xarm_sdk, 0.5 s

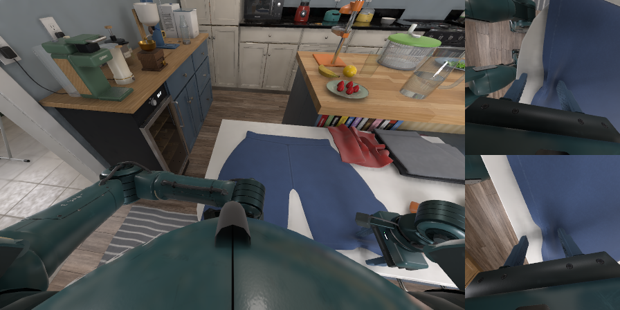R 199 -375 820, 0 0 -100, 99 -14 0, 60. L 246 -31 820, 0 0 -100, 99 -14 0, 60. Base. Head 0 49. Camera 107 0 1315, 66 0 -75, 0 -100 0
right.set_servo_cartesian([198.6, -374.8, 819.7, -180.0, 0.1, 81.7])
right.set_gripper_position(462)
left.set_servo_cartesian([245.5, -31.1, 819.9, 180.0, -0.1, 81.9])
left.set_gripper_position(464)
base.move(0.0, 0.0, 0.0)
head.move(0.1, 48.8)

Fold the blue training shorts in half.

right.set_servo_cartesian([200.7, -372.1, 849.0, -179.8, 0.1, 81.7])
left.set_servo_cartesian([247.7, -28.7, 849.4, 180.1, -0.1, 81.9])
left.set_gripper_position(467)
base.move(0.2, 0.0, 0.0)
